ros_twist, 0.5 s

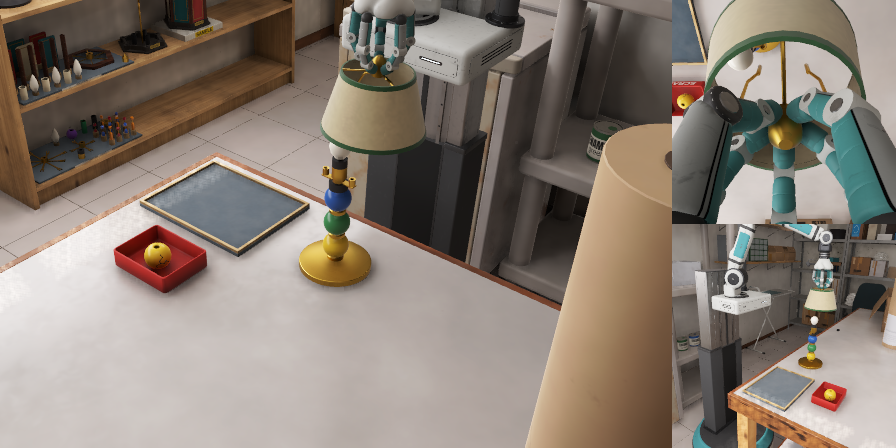R 509 222 465, 3 0 -100, 82 58 3, 19, tips 0 -16 145, 16 -5 145, 11 15 145, -11 14 145, -16 -5 145. Base. Camera 1581 910 1005, -67 -48 -57, -60 80 4

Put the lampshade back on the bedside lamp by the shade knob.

twist: {linear: {x: 0.003, y: -0.126, z: -0.071}, angular: {x: 0.00, y: 0.06, z: 0.00}}
gripper: {position: 0.022}
thumb: {thumb_x: 0.000, thumb_y: 0.000, thumb_z: 0.000}
index: {index_x: 0.000, index_y: 0.000, index_z: 0.000}
middle: {middle_x: 0.000, middle_y: 0.000, middle_z: 0.000}
ring: {ring_x: 0.000, ring_y: 0.000, ring_z: 0.000}
little: {little_x: 0.000, little_y: 0.000, little_z: 0.000}
cmd_vel: {linear: {x: 0.000, y: 0.000}, angular: {z: 0.000}}
